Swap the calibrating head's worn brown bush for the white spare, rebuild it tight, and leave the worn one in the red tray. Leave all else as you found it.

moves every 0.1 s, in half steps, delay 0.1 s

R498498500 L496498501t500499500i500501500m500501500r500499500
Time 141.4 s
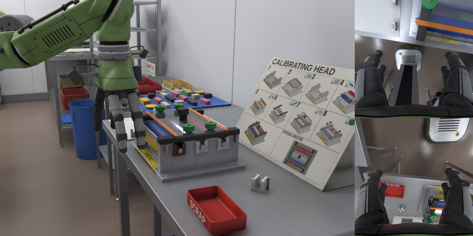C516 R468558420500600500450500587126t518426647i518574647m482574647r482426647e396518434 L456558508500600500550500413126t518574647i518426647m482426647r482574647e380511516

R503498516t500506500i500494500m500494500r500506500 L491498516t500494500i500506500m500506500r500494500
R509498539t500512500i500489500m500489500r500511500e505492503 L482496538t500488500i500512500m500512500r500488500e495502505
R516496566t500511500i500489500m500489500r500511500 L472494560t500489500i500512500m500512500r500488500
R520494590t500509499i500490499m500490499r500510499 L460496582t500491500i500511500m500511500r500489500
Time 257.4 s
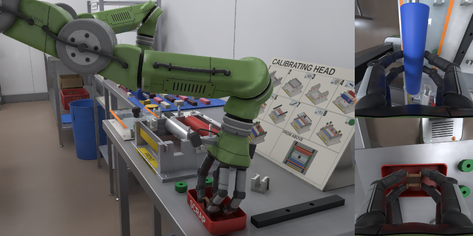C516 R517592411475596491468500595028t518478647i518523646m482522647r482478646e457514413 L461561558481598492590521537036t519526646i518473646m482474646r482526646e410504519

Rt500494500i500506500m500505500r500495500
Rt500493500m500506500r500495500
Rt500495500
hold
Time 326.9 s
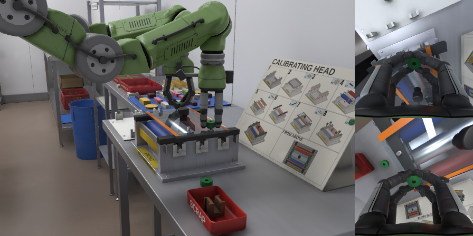C516 R519567471500600501518499598000t518492646i518507645m482508646r482493645e455521431 L498567522499600500599501489000t519507645i518492645m482493644r482509645e423511509

R498502498500614500500t500499500i500501500m500499500r500499500 L498500500500614500500t499495498i500512494m500511495r500488495
R498502498500614500500r500499500 L498500498500612500500t499494498
R498502498500612500500 L500500498500612500500i500511495
R496502499500612500500i500501501m500501500r500499501 L500500498500612500500i500509497m500509496r500490496
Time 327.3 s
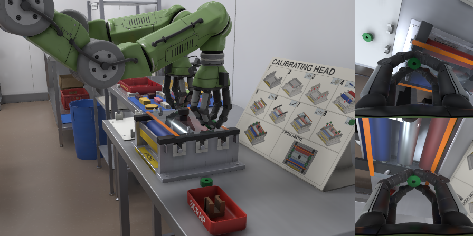C516 R519567471500600500586500551000t519491646i518507645m482508646r482492645e456524431 L498567522500600500556500417000t519507645i518493644m482494644r482509645e422508509

R498500498500614500500 L498500498500612500500t499496498i500508497m500508497r500491497
R498502498500606502500m500499500 L498500498498606500500i500508497m500507497r500492497
R498502498500564500500t500497501i500503501m500502500r500497501 L498500498498566500500t499500500i500504499m500502499r500496499
R498502498500514500500t500494501i500507501m500506501r500493501 L498500498500514500500t499507501i500496500m500494500r500503500
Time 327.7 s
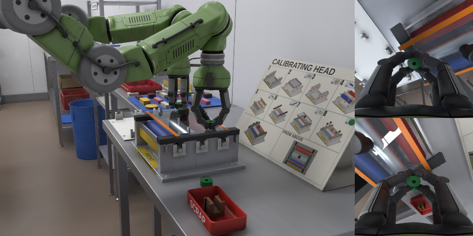C516 R519567471500600500597500474000t519491646i518507646m482509646r482492645e457526432 L499567522500600500481500402000t519506645i518492645m482494645r482509645e422505509

R496502499500456500500t500491501i500510501m500509501r500490501 L498500498500456500500t499511502i500491502m500489502r500508502
R498500498500410500500i500510501m500509501r500490501 L498500498500410500500t499511502i500490502m500488502r500509502
R500498498502390500500i500508501 L498498500500390500500t500507501i500491502m500490502r500507501
R498498498502386500500i500503500m500502500 L498498500500386500500t500502500i500496500m500496500r500503500
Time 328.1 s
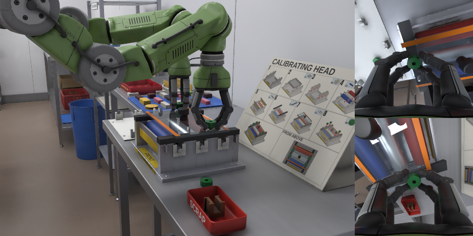C516 R519567471500600500599500516018t519483647i518517646m482517647r482483646e456526432 L498568522500600500522500403018t518517647i518484647m482484646r482517647e422506509

R498498500500386500500e498482498 L498498498502386500500i500499500
R498498500500388500500 L498498498502388500500m500501500
R498496500502388500500 L498498500500388500500
R498498498500388500500r500501500 L498500500500388500500
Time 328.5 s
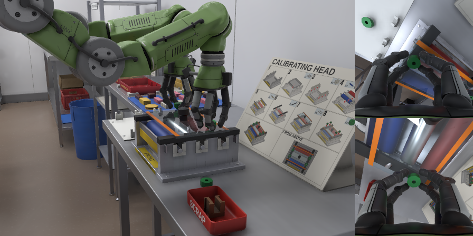C516 R519567471499600500552500585020t519482647i518518646m482518647r482481647e456523431 L498567522500600500589500454021t518518647i518481647m482481647r482518647e422509509

R498498498500388498500 L500498500500388500500
R498500498500388500500 L500498498500388500500
R498498500500388500500 L498498498500388500500
R498498500502388500500 L498498498500388500500
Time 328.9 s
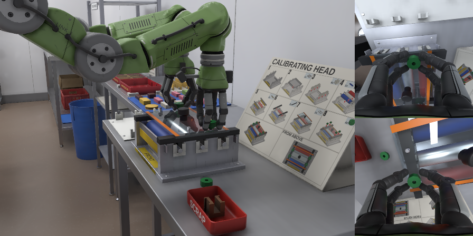C516 R519567471500600500469500595020t519482647i518518646m482518647r482482647e455521431 L499567522500600500593500537021t518518647i518481647m482482647r482518647e423513509

R498498498502386500500 L498498500500386500500
R498498498500388498500e498480500 L496498501500386502500
R498498498500388498500 L498498500500388502500
R498498500500388500500 L498498500500388500500
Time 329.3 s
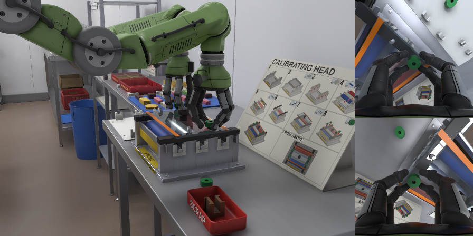C516 R519567471500600500408500539020t519482647i518518646m482518647r482482647e454517430 L498567522500600500532500595021t518518647i518481647m482482647r482518647e423516509

R498498500500388500500 L498500498500388500500
R498498500500388500500 L498500498500388500500
R498498498502388500500 L498500498500388500500
R498498498502386500500 L498498500500388500500
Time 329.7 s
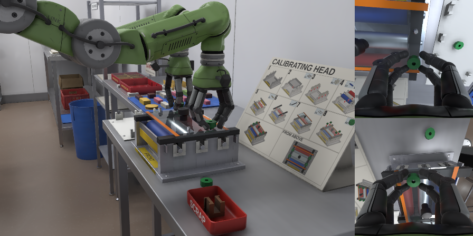C516 R519567471499600500410500455020t519482647i518518646m482518647r482482647e454514430 L498567522500600500450500586021t518518647i518481647m482482647r482518647e424519509

R498498498500386498500 L498498500500388500500
R498498500500388498500 L498498498500388500500
R498498500502388500500 L498498498500388500500
R498498498500388500500 L498498500500388500500
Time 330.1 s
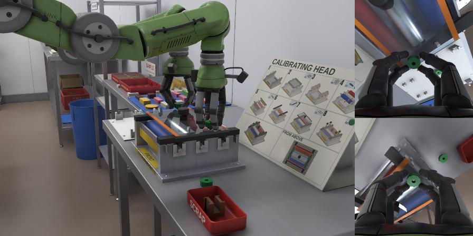C516 R519567471500600500476500403020t519482647i518518646m482518647r482482647e454511430 L498567522500600500402500518021t518518647i518481647m482482647r482518647e424522509

R498498498500388500500 L498498500500386500500
R498498498500388500500t500503500i500498500m500497500r500503500e502480500 L498498498500386500500t500497500i500503500m500503500r500497500
R498498498502388500500t500505500i500495500m500495500r500505500 L498498498500388500500t500495500i500506500m500505500r500495500
R498498500502396500500t500505500m500495500r500505500 L498498500500396500500t500495500m500505500r500495500
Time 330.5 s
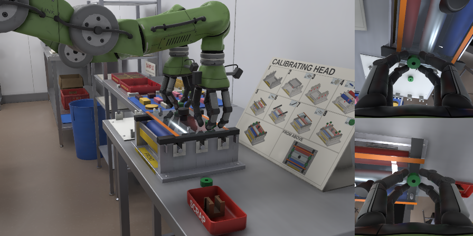C516 R519567471500600500558500418018t519484647i518518646m482517647r482484647e454507430 L498567522500600500422500437018t518517647i518483647m482483647r482517647e425524510

R498498500500436500500t500505500i500495500m500495500r500505500 L498498500500436500500t500495500i500506500m500505500r500495500
R498498500500478500500t500501500i500499500m500499500r500501500 L498498500500478500500t500498500i500504499m500504499r500496499
R498500498500496500500t500504498i500494498m500493498r500506498 Lt500494497i500510496m500510496r500491496
Rt500501500i500498500m500498500r500501500 Lt500492497i500512495m500512495r500488495
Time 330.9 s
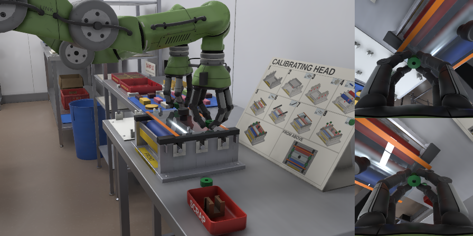C516 R519567471500600500585500447009t519488647i518513646m482512647r482488647e454505430 L499567522500600500453500412007t518512647i518489647m482488646r482511646e425525510

R498498498500508500500t500503499i500496499m500495499r500504499 L498498498500508500500t500493497i500509496m500510496r500491496
R498498500500548500500t500506498i500492497m500492497r500508497 L498498498500548500500t500493497i500509496r500492497
R498498500500590500500t500507497i500490496m500491496r500510496 L498498498500592500500m500508496
R498498498500610500500i500493497m500492496r500507497 L498498498500610500500i500509496m500508497r500492497
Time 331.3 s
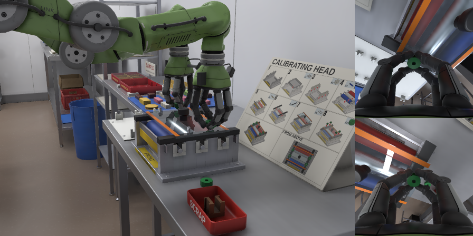C516 R519567471499600500569501428003t519491646i518510645m482509646r482492645e454506430 L498567522500600500432499427001t519509645i518492645m482493645r482507644e425525510

R498498498500614500500t500505498i500494498m500493497r500505498 L498498498500612498500t500493497i500511495m500510496r500491496
R498498498500612500500t499504498i500496498m500495497r500504498 L498498498500612498500t500492497i500512494m500511495r500489495
R498498498498612500500m500495498 L498498498500612500500i500513494m500512494e500482500
R498498498498614500500t499503499i500497499m500496499r500503499 L498498498500614500500i500512495m500511495
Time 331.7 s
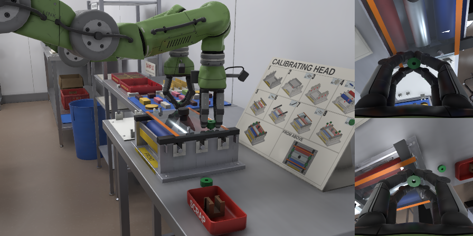C516 R519567471499600501491501400002t519491646i518509645m482508645r482493645e454510430 L499567522500600500400500503000t519507645i518493645m482493645r482507644e424524509

R498498498500612498500t500504498m500495498 L496498499500614500500t499495498i500510496m500509496r500491496
R498498498500612500500t500505498i500496498m500494497r500505498 L496496501500612500500t499496499i500508497m500507498r500493498
R498498498500612500500i500496498r500504498 L496498501500612500500t499498499i500506497m500506498r500494498
R498498498498614500500t500504498m500495498 L498498498500612500500t499498499i500505498m500504498r500496499
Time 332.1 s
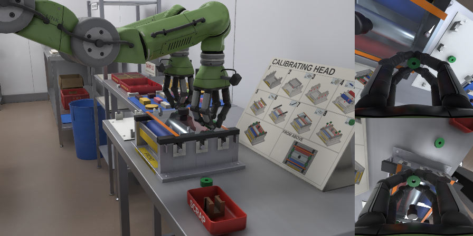C516 R519567471500600501418500442002t519491646i518509645m482508645r482492645e454513430 L499567522500600500437500578000t519507645i518493645m482493645r482507645e424520509

R498498498498614500500 L498498500500612500500t500499500i500503499m500503499r500497499
R498498498500612500500 L496498501500612500500t500500501i500502500m500501500r500499500
R498498498500612500500t500506498i500495498m500493497r500506498 L496498501500612500500i500501500m500501500
R498498498500612500500t500507497i500493497m500491496r500507497 L498498498500614500500t499501500m500501499r500500501e498480500
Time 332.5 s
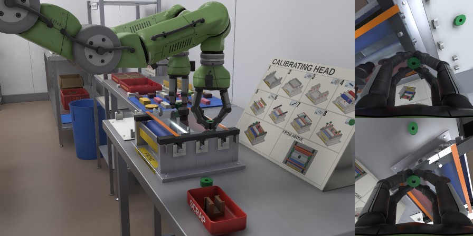C516 R519567471500600500403500524002t519491645i518509645m482509645r482492645e454517430 L499567522500600500518500598000t519507646i518491646m482492646r482508645e423518509

R496498499500612500500r500508497 L498500498500614498500i500501499m500501500
R496498499500614502500i500494497m500492496r500506497 L496500501500612498500t499502500m500499500r500501500
R498498498500614502500t499504499i500494498m500492497r500507497 L498498500500612500500
R498496498500612500500i500495498m500493497r500506497 L498500500500612500500i500500501
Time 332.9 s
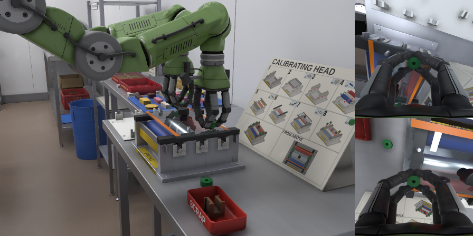C516 R519567471500600501455499589000t519493645i518508645m482508645r482493645e455520431 L499567522500600499586500551001t519508646i518491646m482491646r482508646e423514509

R496496499498612500500t499502499i500496498r500505498 L498500500500612500500
R496498499500612500500t499501499i500497499m500495498r500503499 L498498498500612498500
R496498499500614500500t499500500i500498500m500497499r500501500 L498498498500614498500
R496498499500614500500i500499500 L496498501500614500500
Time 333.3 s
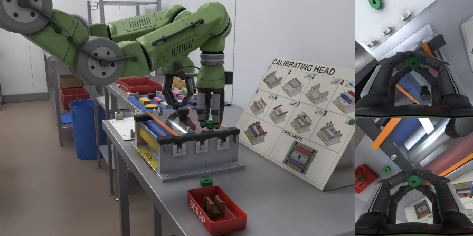C516 R519567471500600500538500592000t519493645i518508645m482509645r482494645e455523431 L499567522500600500595500468001t519508646i518491647m482491646r482508645e423511509

R496498499500612500500m500497499r500501500 L498498500500614500500
R498498498500612502500t500499500i500501500m500498500r500499500 L498500498500612498500i500499500e500478500
R498498498500612502500 L498500498500612498500
R498498498500612500500m500499499r500498500 L498498498500612500500
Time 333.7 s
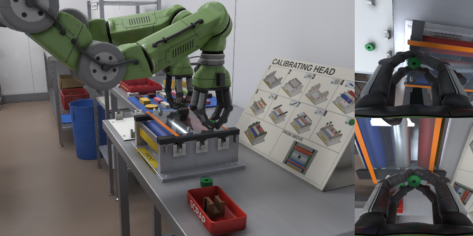C516 R519567471499600500595500531001t519492645i518508646m482509646r482494645e456525431 L498567522500600500537500407001t519509646i518491647m482491646r482508646e422507509

R496498499500604500500t499499501m500499500 L498498498500604500500r500501501
R496498499500566500500t499497501i500503501m500501500r500496501 L498498498500564500500t500503501i500498500m500497501r500503501
R498498498500514500500t499493501i500507501m500505500r500492501 L498498498500514500500t500507501i500494500m500493501r500507501
R498498498500454500500t500491501i500509501m500508500r500490501 L498498498500456500500t500509501i500491500m500491501r500509501
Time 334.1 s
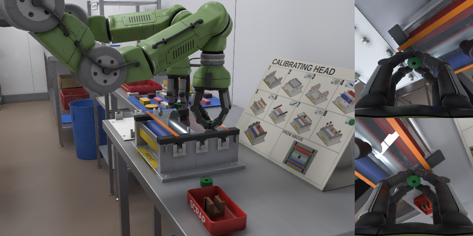C516 R519567471500600500596500472002t519491646i518509646m482510646r482492645e456526431 L499567522500600500478500402003t519509646i518491646m482491646r482509646e422504509

R498498498500410500500t500492501i500508501m500508501r500491501 L498498500500410500500t499508501m500491501r500508501
R498498500500392500500t500496500 L498500500500392500500t500504500i500494500r500504500
R498500500500388500500t500499500m500502500 L498500500500388500500t500501500i500498500m500498500
R498498500502386498500e498484498 L498498500500386500500
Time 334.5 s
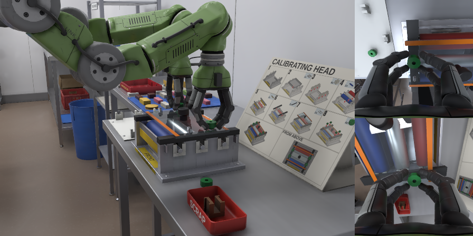C516 R519567471499600500593501537020t519482647i518518647m482518647r482482646e456525431 L498567522500600500543500409020t518518647i518482646m482482647r482518647e422507509

R498498498502386500500 L498498500500386500500
R498498498500388500500 L498500498500388500500
R498498498500388500500 L498500498502388500500
R498498500500388500500 L498498498502388500500
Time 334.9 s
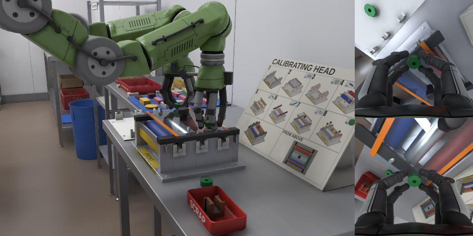C516 R519567471500600500532500595020t519482647i518518647m482518646r482482647e455522431 L498567522500600499596500474020t519518647i518482646m482482647r482518647e422510509

R498500500500388500500 L498498498500388500500
R498500500502388500500 L498500500500388500500
R498498498502388500500 L498500500500388500500
R498498498500388498500 L498498500500388500500
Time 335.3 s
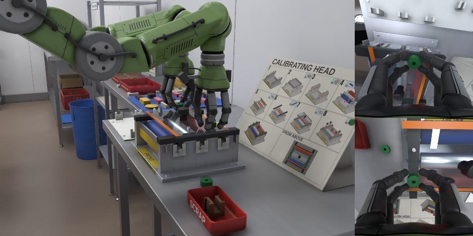C516 R519567471499600501450499586020t519482647i518518647m482518646r482482647e455520431 L499567522500600500583500556020t519518647i518482646m482482647r482518647e423514509

R498498500500388498500e498480500 L498498498500388500500
R498498498500388500500 L498498498500386500500
R498498498500388500500 L498498498500386500500
R498498498500386500500 L498500498500388500500
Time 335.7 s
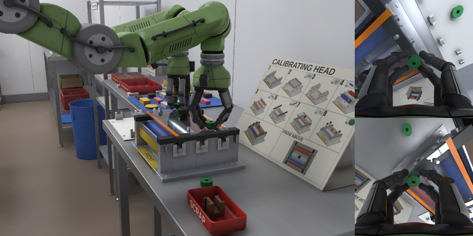C516 R519567471499600500402499518020t519482647i518518647m482518646r482482647e454516430 L498567522500600500511500599020t519518647i518482646m482482647r482518647e423517509

R498498500502386500500 L498498500500388500500
R498500500502388500500 L498498500498388500500
R498498498500388498500 L498498500500388500500
R498498498500388498500 L498500500500388500500
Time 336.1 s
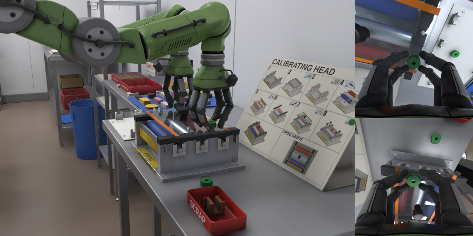C516 R519567471499600500422500437020t519482647i518518647m482518646r482482647e454513430 L499567522500600500432500574020t519518647i518482646m482482647r482518647e424520509

R498498500502388500500 L498498498500388500500
R498498500502388500500 L498498498500388500500
R498500498500388500500 L498498498500388500500
R498500498500388500500 L498500500500388500500
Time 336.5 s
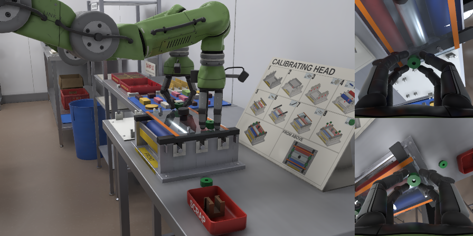C516 R519567471500600501497501400020t519482647i518518647m482518646r482482647e454510430 L499567522500600500400500497020t519518647i518482646m482482647r482518647e424523509

R498498498500388500500t500503500i500497500m500498500r500503500e500480500 L498498500500386500500t500497500i500502500m500503500r500497500
R498498498502388498500t500505500i500495500m500496500r500505500 L498498500500386500500t500495500i500504500m500505500r500495500
R498498500502394500500t500505500i500495500m500496500r500505500 L498498500500396500500t500495500i500504500m500505500r500495500
R498498500500434500500t500505500i500495500m500496500r500505500 L496500499500436500500t500495500i500504500m500505500r500495500
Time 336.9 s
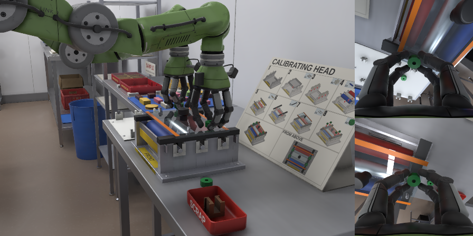C516 R519567471500600500573500432013t519486647i518515647m482516646r482485647e453507430 L499567522500600500437500422014t519515647i518484646m482485647r482515647e425525510

Rm500495500r500504500 Li500504500m500504500
Rt500504498i500494498m500495498r500505498 Lt500497499i500503499m500504499r500496499
Rt500508497i500488495m500490496r500511496 L498498500500500500500t500493497i500509497m500509496r500491496
R498498498500508500500t500504498i500493497m500496498r500505498 L498498500500508500500t500499500i500502500m500501500r500499500
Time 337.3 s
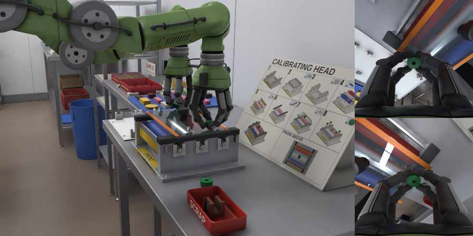C516 R519567471500600500585500447005t519490646i518511647m482510646r482490646e454505430 L498567522500600500452500412007t519511646i518488646m482490646r482510646e425526510

R498498498500548500500t500503499i500493497m500496499r500505498 L498498500500548500500i500501501m500499501r500501501
R498498498500590500500t500503499i500493497m500496499r500505498 L498498498500590500500t500501501r500502501
R498498498500608500500t500505498m500495498 L498498498500610500500
R498498498500612500500m500494498r500506498 L498498498500612498500t499501500i500502500m500499500
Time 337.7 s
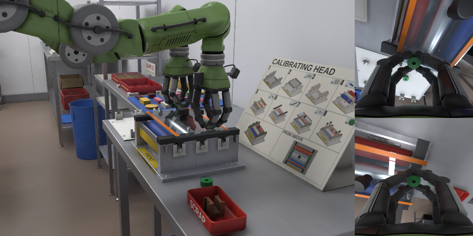C516 R519567471500600500552501415002t519491646i518509646m482509645r482492645e454507430 L499567522499600500418499442006t519510647i518488647m482490647r482511647e425525510

R498498498500614500500 L498500498500612498500e496484501
R498498498500614500500i500493497r500506497 L498498500500614500500r500499500
R498498498498612500500i500494498m500496498r500505498 L498498498500614500500i500502499
R498498498498612500500t499504498i500495498m500497498 L498498498500612500500
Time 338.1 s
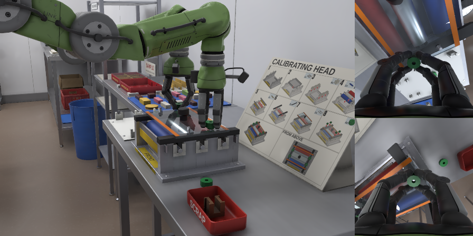C516 R519567471500600501469501405001t519491646i518508645m482508645r482491645e454511430 L499567522500600500403500525006t518511647i518489647m482490646r482512647e424522509

R498498500500612500500t499503499i500497499m500498499r500504498 L498498500500612500500r500498499
R498498498500614500500 L498498500500612500500i500502499
R496498499500614500500t500503499m500496499 L498498500500612500500
R498498498498612500500 L498498498500614500500
